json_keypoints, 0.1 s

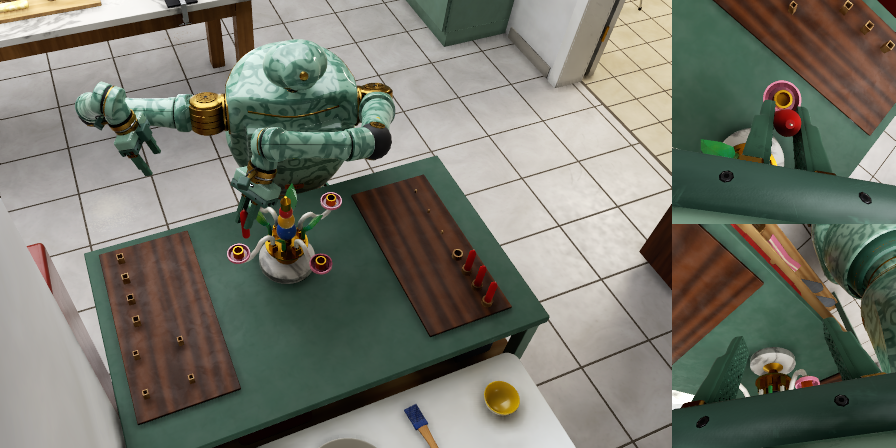R 299 -392 241, 8 33 -94, -97 25 0, 70. L 552 -160 268, 32 -36 -87, -74 -67 0, 18. Base. Camera 1566 -136 1509, -61 12 -78, 14 99 4
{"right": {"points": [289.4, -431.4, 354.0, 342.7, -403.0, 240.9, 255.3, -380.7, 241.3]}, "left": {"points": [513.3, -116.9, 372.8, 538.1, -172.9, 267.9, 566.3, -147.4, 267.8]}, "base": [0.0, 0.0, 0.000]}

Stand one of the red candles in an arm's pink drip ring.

{"right": {"points": [289.4, -431.3, 354.1, 342.7, -402.7, 241.1, 255.2, -380.5, 241.5]}, "left": {"points": [514.9, -126.8, 349.6, 542.9, -180.8, 245.2, 564.4, -161.9, 245.1]}}
